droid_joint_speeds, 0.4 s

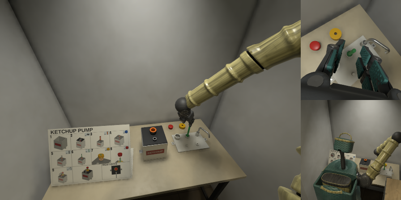R joints 146 28 14 124 80 52 129, 680 -357 173, 34 -42 -84, -79 -62 -1, 38. Torso joints 581. Camera 140 -14 694, 85 -13 -51, -15 -99 0

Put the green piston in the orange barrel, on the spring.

[-0.03, 0.05, -0.06, -0.07, 0.02, -0.01, -0.02, 0.66, 0.000]
